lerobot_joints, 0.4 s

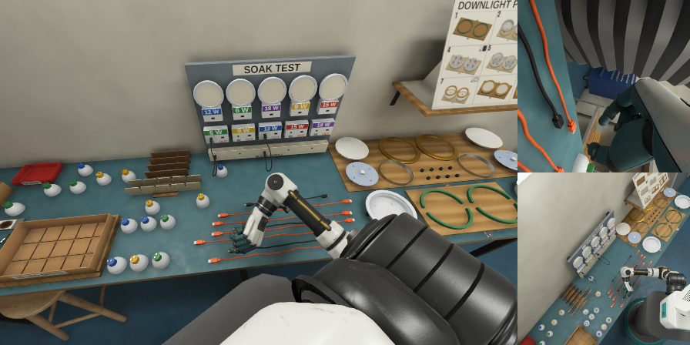R joints -6 26 110 91 -99 -149, 308 -138 70, 40 72 -56, -87 49 0, 13, tips 15 27 125, 15 67 126, 6 44 74, -10 40 66, -21 39 60. Torso joints 438. Base. Head -36 50. Camera 53 -50 717, 52 -38 -77, -59 -81 0
{"j1.pos": -5.9, "j2.pos": 26.1, "j3.pos": 109.7, "j4.pos": 91.0, "j5.pos": -99.1, "j6.pos": -149.4, "grip.pos": 14, "thumb_x.pos": 14.8, "thumb_y.pos": 26.9, "thumb_z.pos": 124.5, "index_x.pos": 15.1, "index_y.pos": 66.8, "index_z.pos": 125.6, "middle_x.pos": 6.3, "middle_y.pos": 44.0, "middle_z.pos": 74.1, "ring_x.pos": -9.8, "ring_y.pos": 40.1, "ring_z.pos": 66.1, "little_x.pos": -20.9, "little_y.pos": 38.7, "little_z.pos": 59.9, "t1.pos": 438.3, "forward.pos": 0.0, "left.pos": 0.0, "turn_left.pos": 0.0, "pan.pos": -36.0, "tilt.pos": 49.7}

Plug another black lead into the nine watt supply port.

{"j1.pos": -5.4, "j2.pos": 23.1, "j3.pos": 104.5, "j4.pos": 87.3, "j5.pos": -100.2, "j6.pos": -154.2, "grip.pos": 2, "thumb_x.pos": 15.3, "thumb_y.pos": 33.4, "thumb_z.pos": 123.0, "index_x.pos": 15.6, "index_y.pos": 60.3, "index_z.pos": 124.1, "middle_x.pos": 6.3, "middle_y.pos": 44.0, "middle_z.pos": 73.1, "ring_x.pos": -9.8, "ring_y.pos": 40.2, "ring_z.pos": 65.1, "little_x.pos": -20.9, "little_y.pos": 39.2, "little_z.pos": 58.4, "t1.pos": 438.3, "forward.pos": 0.1, "left.pos": -0.1, "turn_left.pos": 0.0, "pan.pos": -36.0, "tilt.pos": 49.7}
